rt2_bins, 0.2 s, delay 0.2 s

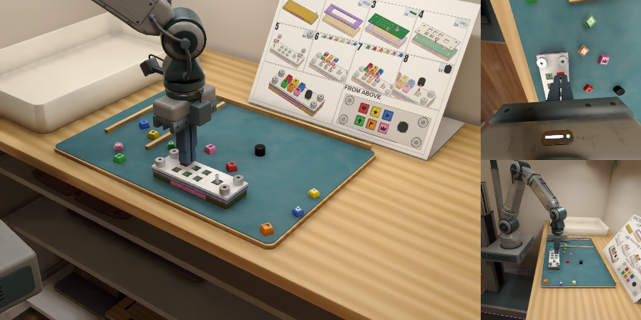R 444 -192 835, -1 0 -100, 98 17 -1, 3. Camera -167 -991 1428, 58 63 -52, 73 -68 0

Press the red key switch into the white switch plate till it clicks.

0 128 128 128 128 128 128 218
